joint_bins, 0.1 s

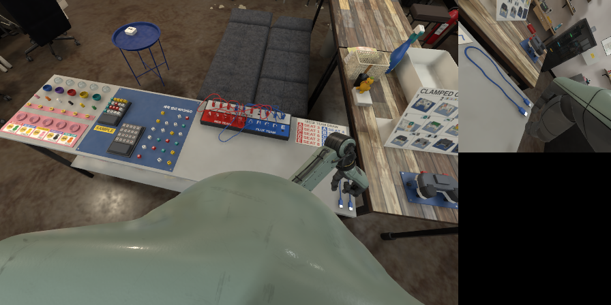R joints 35 16 99 -40 -103 37, 412 -385 102, -31 3 -95, -3 -100 -2, 11, tips 19 35 149, 20 78 150, 8 52 90, -13 48 80. Torso joints 616. Base. Camera 92 14 847, 45 11 -88, 23 -97 0

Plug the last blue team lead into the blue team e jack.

133 129 121 127 133 125 24 128 128 128 128 128 128 128 128 128 128 128 128 128 128 128 128
